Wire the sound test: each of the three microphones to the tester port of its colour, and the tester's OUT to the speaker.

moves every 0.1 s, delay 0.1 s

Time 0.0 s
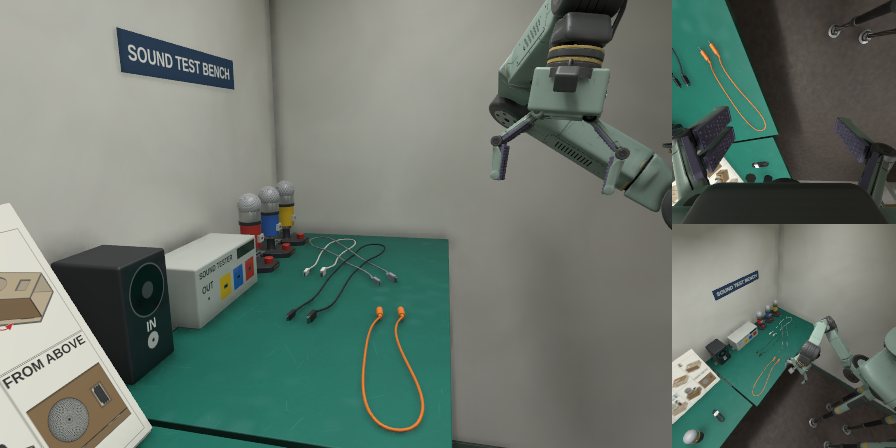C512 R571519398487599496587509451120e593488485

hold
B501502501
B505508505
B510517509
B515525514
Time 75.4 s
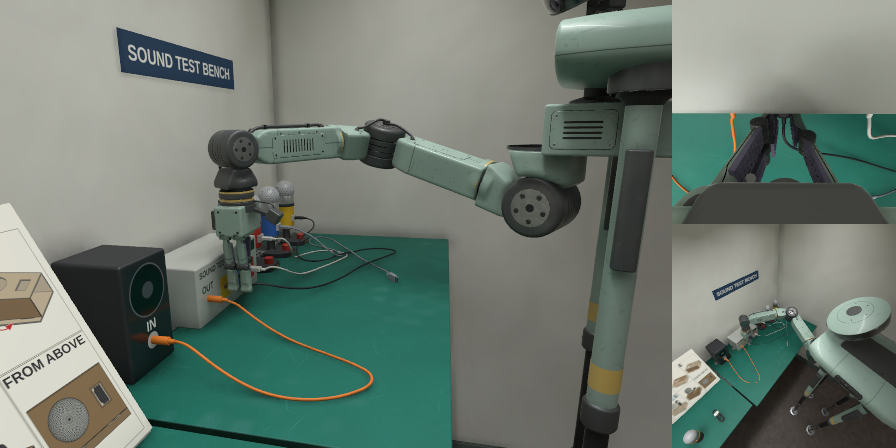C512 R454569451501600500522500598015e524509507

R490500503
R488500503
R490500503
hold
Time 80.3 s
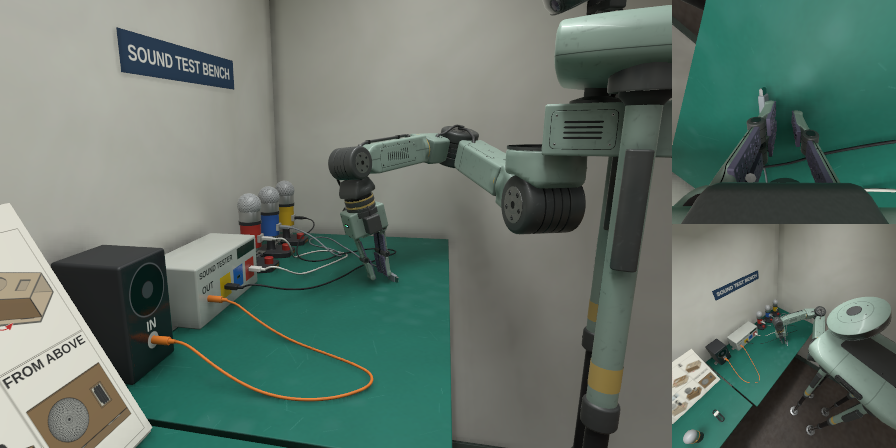C512 R522578489524597510412526460020e576513541

R509502504503500494500
R511500505504500492500
R512500505504499492500
R513500504502499495500
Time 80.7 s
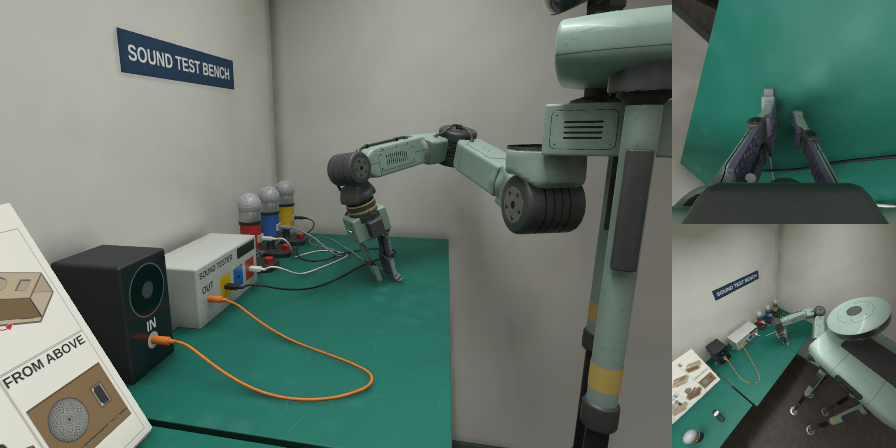C512 R526578491533593516416536461020e574512540

R513501504501500497500
R513501505
R512501505500499500500
R510502505497499507500
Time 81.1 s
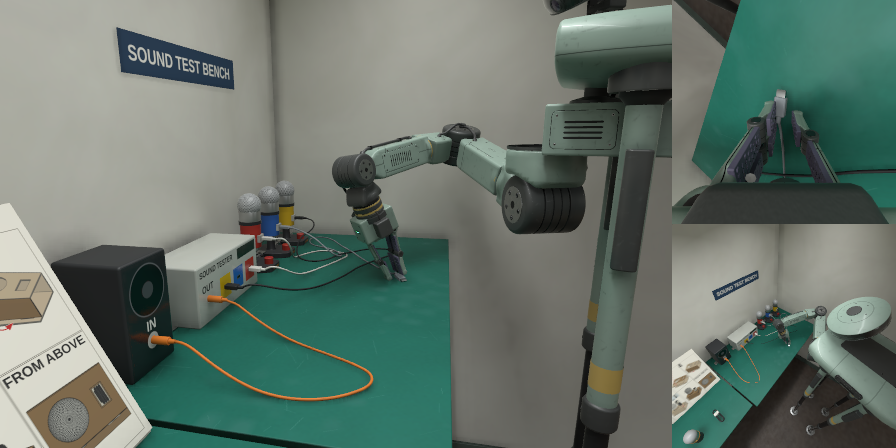C512 R531578493534592516416538460020e579512541

R506503504494500513500e542509507
R505503504493500515500e547513506
R504503503493500515500e547518504
R503504503493500515500e547520501
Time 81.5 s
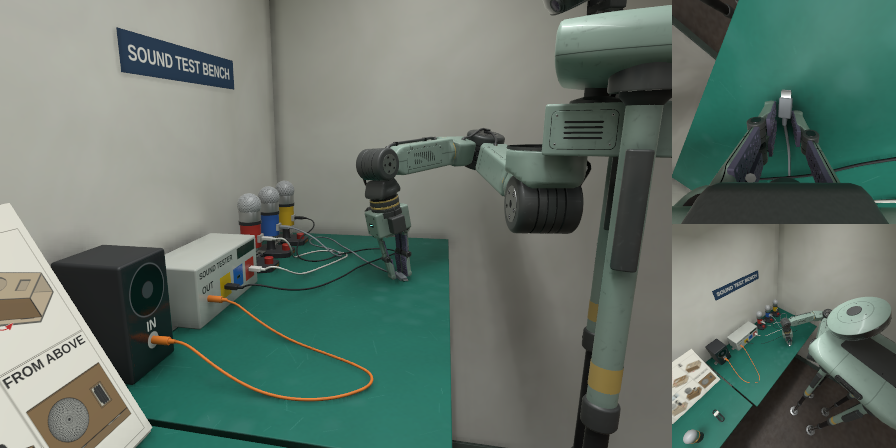C512 R534579495514599507411516458020e598517544

R502503503494500514500
R501502502496500508500
hold
hold
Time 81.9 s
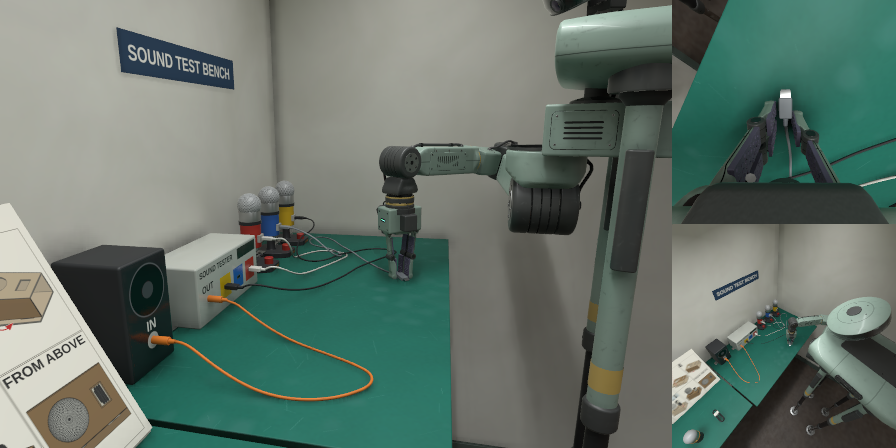C512 R534579495501600500410500457020e610523543

R499501500500500500480
hold
R498501499
R498499499
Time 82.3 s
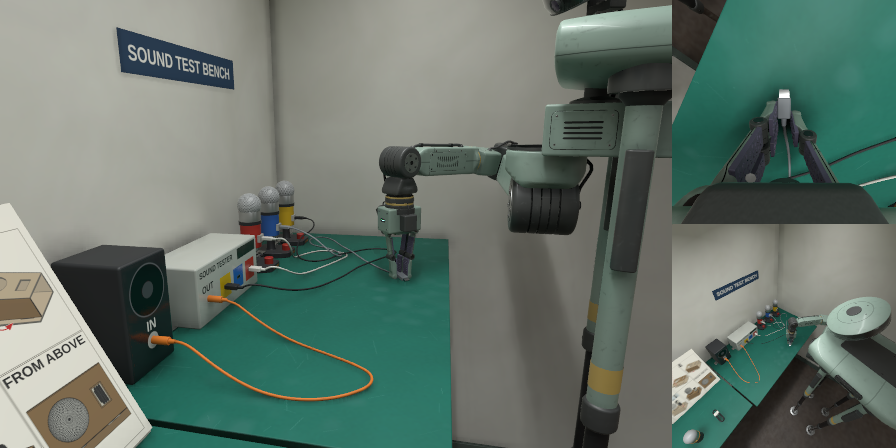C512 R534579495501600500410500457015e610524543

R499491499
R498482499500502500500
R491479495500511500500
R483479491499521501500e481479499
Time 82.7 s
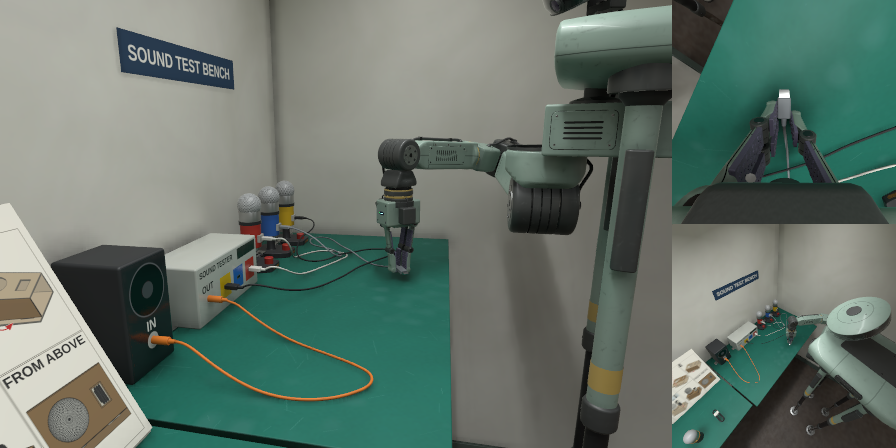C512 R533574495500600500408500460015e609522543

R477480488498528501500e477476498
R474482487497530502500e476476496
R474485486497531502500e479478496
R475488487498531502500e479479495
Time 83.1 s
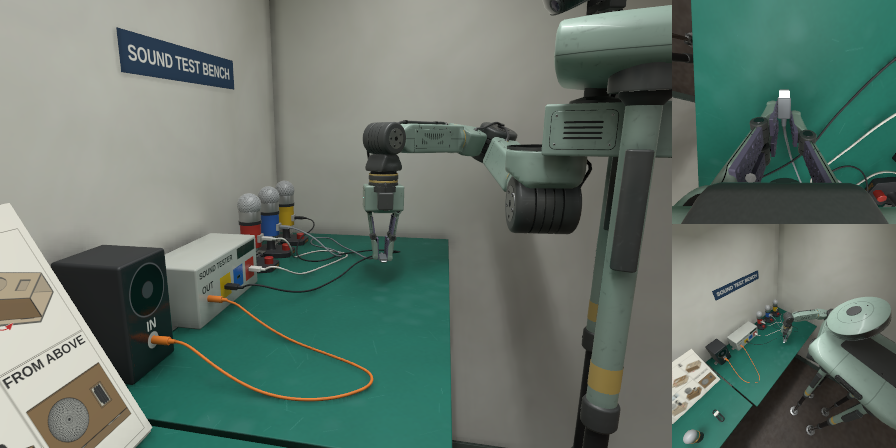C512 R523566489498600497400498502015e599511542

R474491486498531502500e477484495
R471493485497531502500e471497498
R469496484498531502500e468498497
R467499483498531502500e465500496
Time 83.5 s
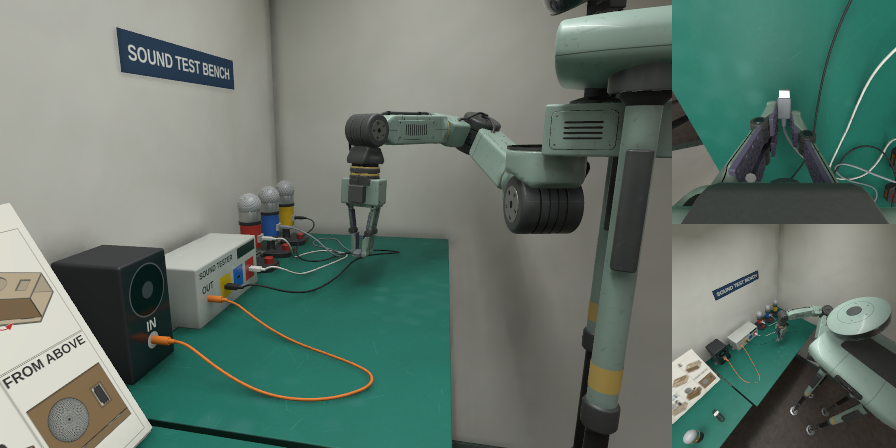C512 R509562482494600496415497553015e584505540

R465501482498531503500e462503494
R464503481498532503500e462501492
R466504482498531502500e463506492
R467504483497531502500e466504490
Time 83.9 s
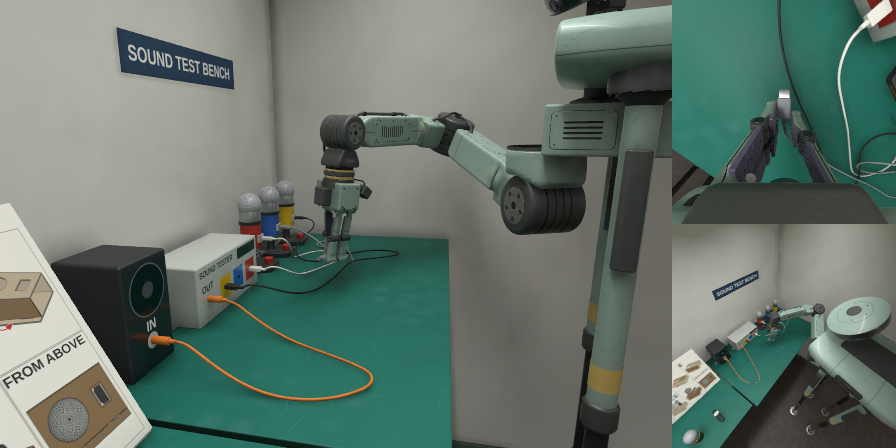C512 R493563473489599497449497586015e566506536

R468505483497532503500
R468505484498531503500
R468505485498531502500e467507486
R467506486498530502500e467511486
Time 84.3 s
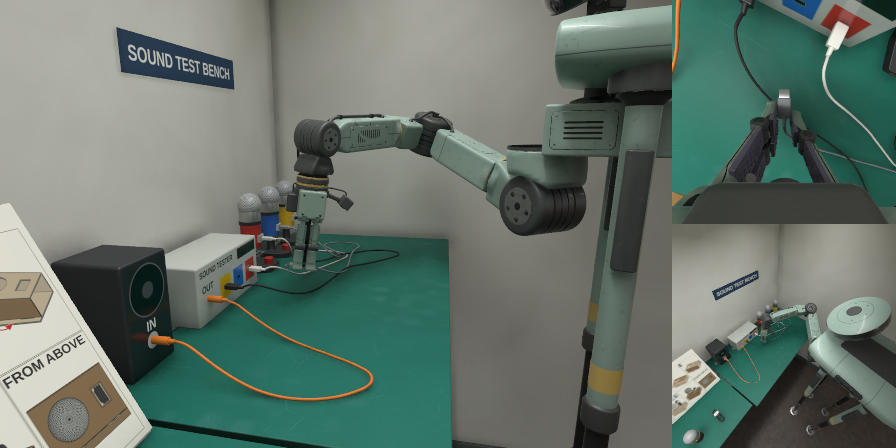C512 R479565466486599500494500600015e552506530

R467507489498525502500
R470507494499517502500
R472509500500510501500
R475510503
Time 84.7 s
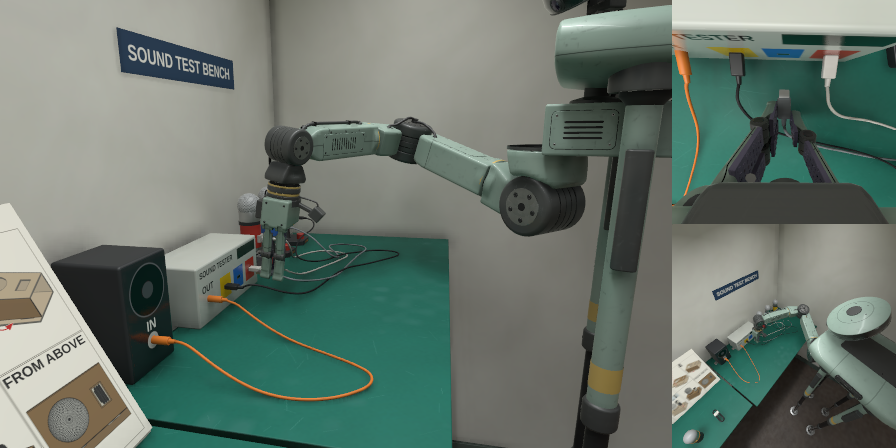C512 R465569463485599502523501597015e541509523

R485506503500500501500
hold
hold
hold
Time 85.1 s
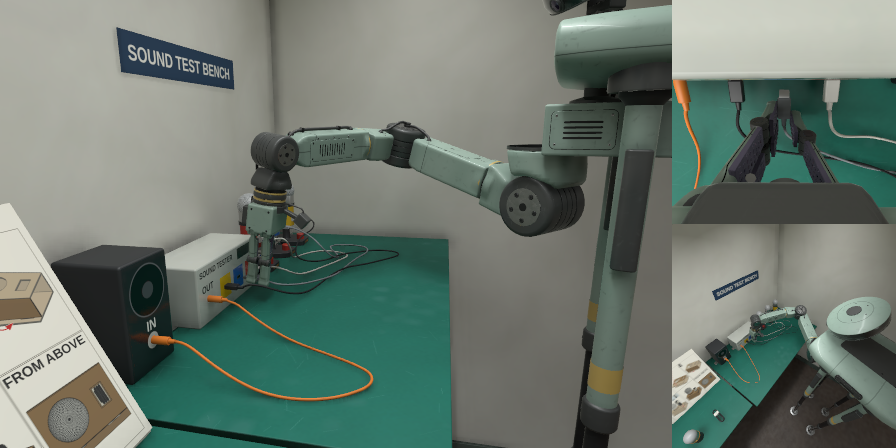C512 R461570464484599502523502597015e539510522

hold
hold
R496500500
R491501501500499500500
R491501502e497499497
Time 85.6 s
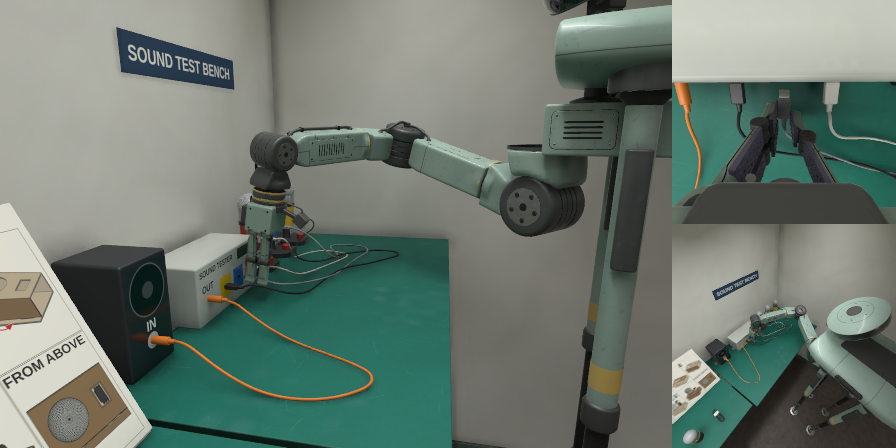C512 R460570464484599502523502597015e539510522

R493500502
R494499501
R492500502
R489500502
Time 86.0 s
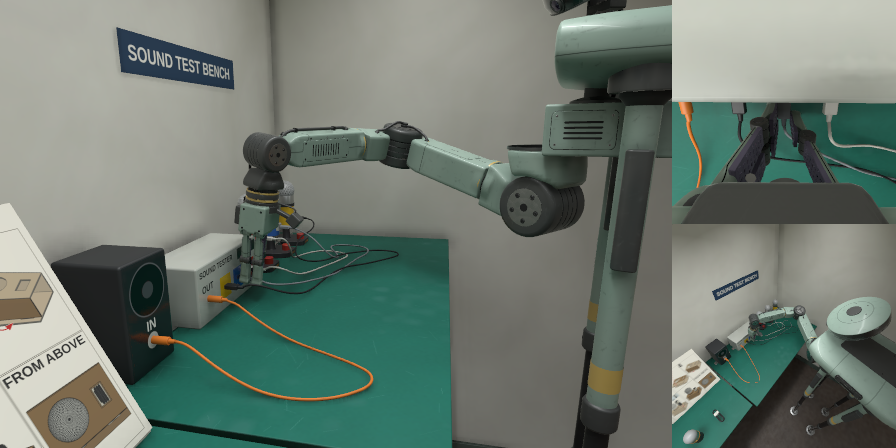C512 R457570464485599502522501598015e536511520

R488500503
R490500502
R491500502
R496500501
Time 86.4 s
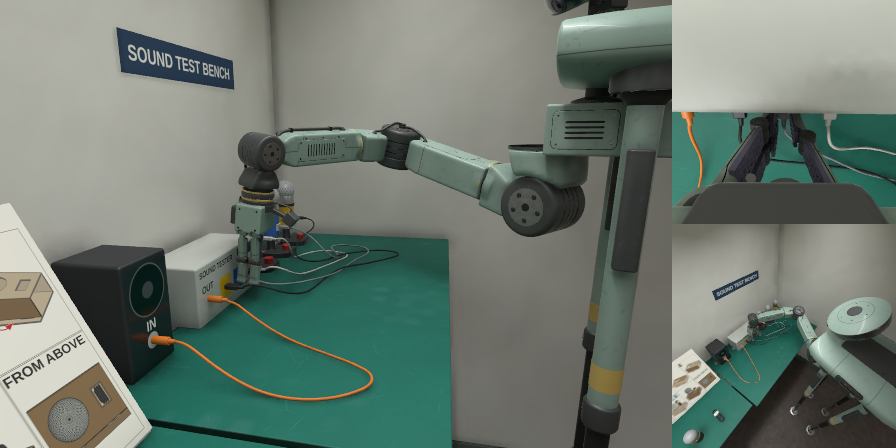C512 R456570465486599502522501598015e535511519

R500500500500500503500
R501500500
hold
hold
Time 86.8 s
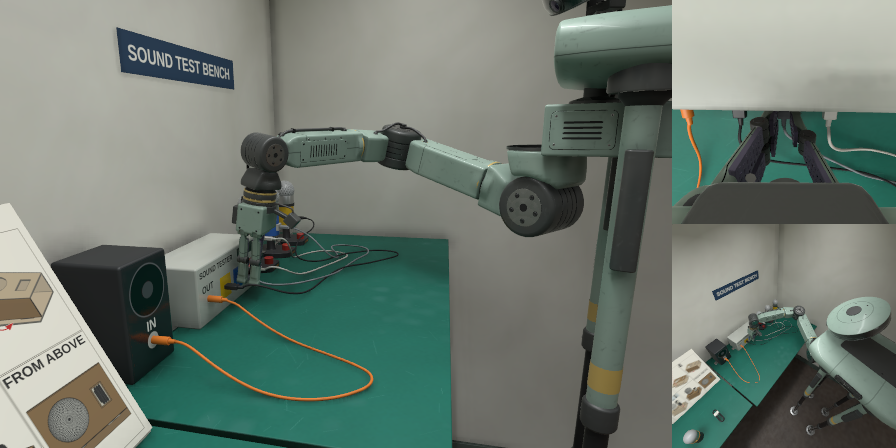C512 R456570465484599502521502598015e536511520

R500499500500500500540
R500498500500500500540
R501498500500500500540
R501498500500501500539
R502496499
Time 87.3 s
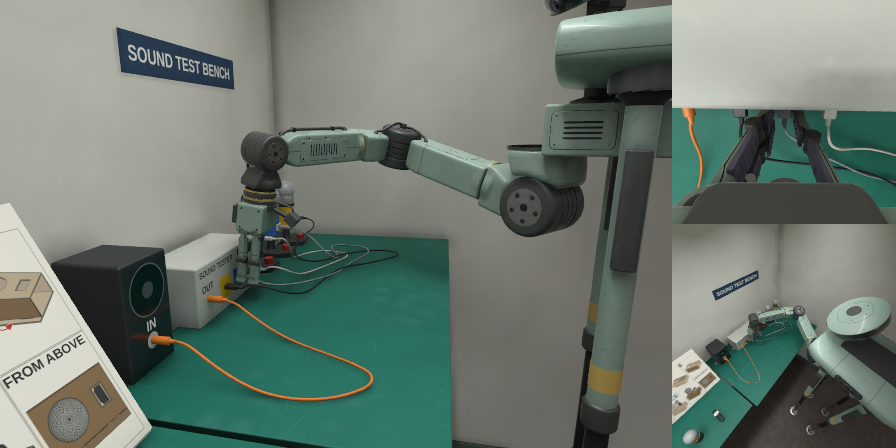C512 R456570465484599502521502598033e536511520

R505492499500500501500
R512486498500499506500e515488508
R519481496500500512500
R524477495500500519500
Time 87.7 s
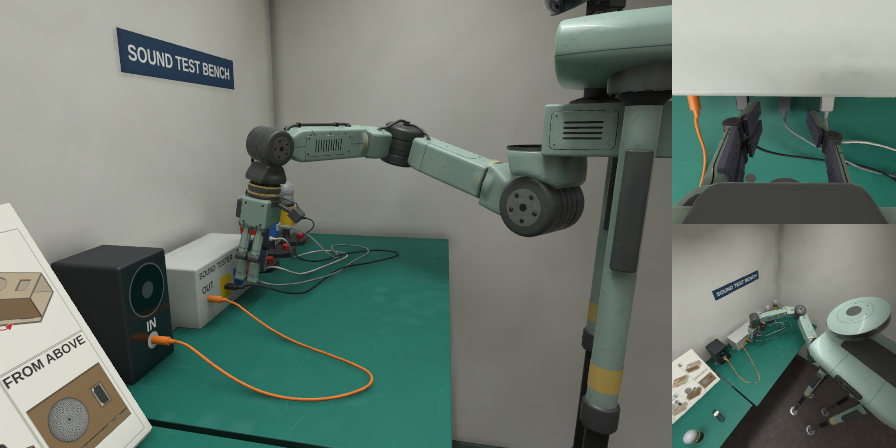C512 R460565464478597502521503598060e543506524

R526474493500500524500e539503526
R528468493501500526500e539507524
R529462493500500527500e541500519
R528459493500500526500e540495515
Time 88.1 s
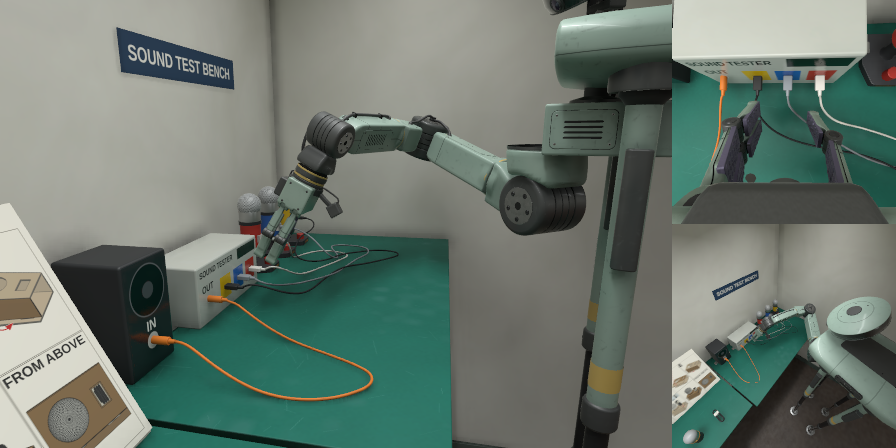C512 R472552461444583503519510598060e561506534

R525461493501499524500e534496510
R515477496501499514500e519499505
R504493499500500504500e505500501
hold
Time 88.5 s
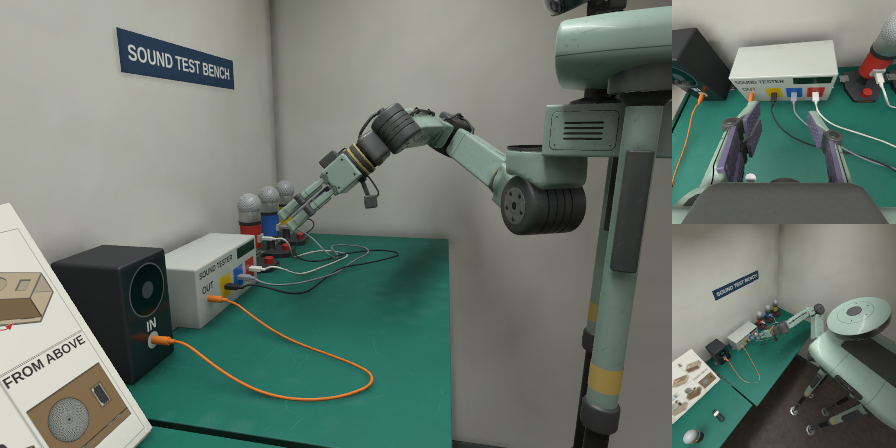C512 R481539459423564503515514598060e570505537

R499500500
hold
hold
hold
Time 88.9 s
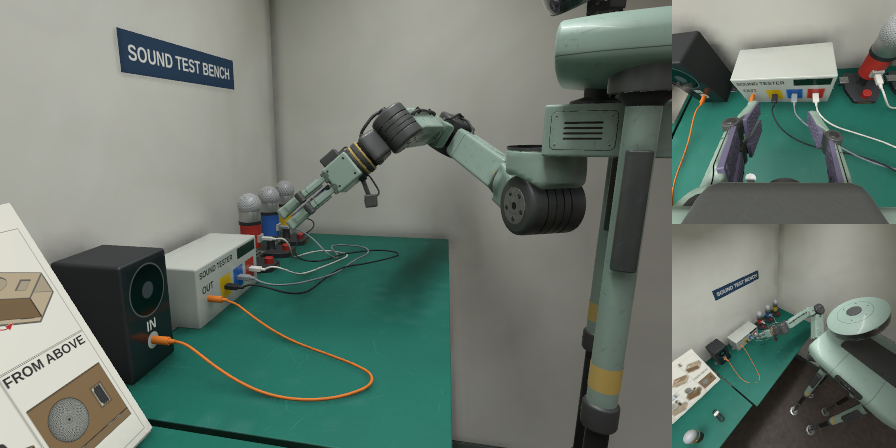C512 R481539459423564503515514598060e570505537

hold
hold
hold
hold
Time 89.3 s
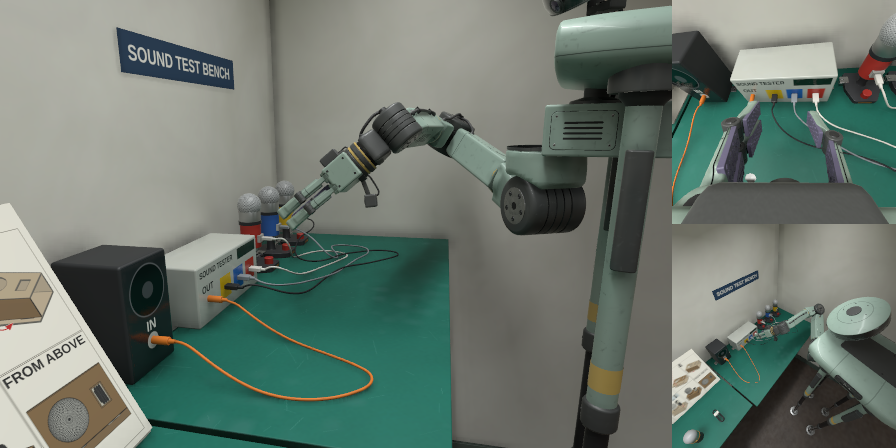C512 R480539459423564503515514598060e570505537

hold
hold
hold
hold
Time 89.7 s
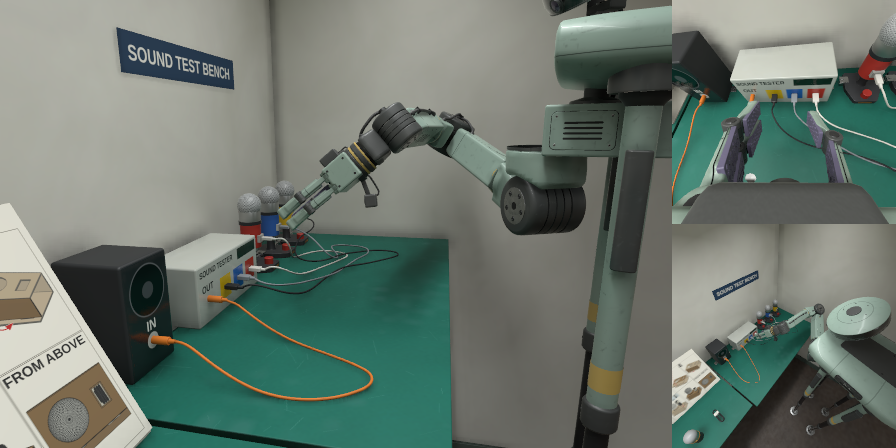C512 R480539459423564503515514598060e570505537

done
